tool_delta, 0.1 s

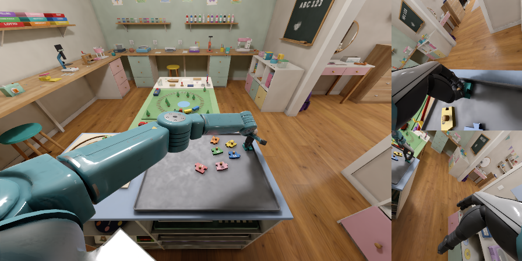R 521 178 -139, 0 100 0, 49 0 87, 96, tips 15 -12 123, 21 106 124, 4 106 125. L 265 493 463, 0 100 0, -64 0 -77, 4, tips 15 -38 124, 24 -56 126, 6 -57 125. Base. Head 29 41. Camera 530, 0 65 76, 100 0 0

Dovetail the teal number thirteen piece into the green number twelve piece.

R500500500 L486509474500500496496t501494498i499503499m500503499 B500500500
